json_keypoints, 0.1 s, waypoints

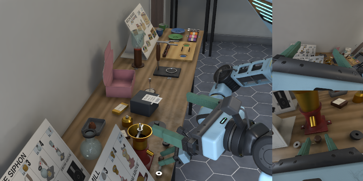R 484 -153 829, 84 2 -55, 4 -100 2, 48. L 380 362 1400, 89 -46 -7, -44 -88 16, 110. Base. Camera 315 949 1792, 21 -84 -50, -97 -23 -2
{"right": {"points": [383.6, -155.5, 895.0, 482.5, -118.8, 828.4, 485.2, -186.9, 829.8]}, "left": {"points": [273.6, 416.6, 1408.7, 351.1, 304.3, 1410.6, 408.8, 419.0, 1390.3]}, "base": [0.0, 0.0, 0.000]}

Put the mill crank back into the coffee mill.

{"right": {"points": [384.8, -156.3, 895.5, 484.7, -139.3, 829.8, 485.9, -167.4, 830.3]}, "left": {"points": [273.2, 416.0, 1408.2, 351.0, 303.9, 1410.0, 408.3, 418.9, 1389.7]}, "base": [-0.1, 0.2, 0.000]}
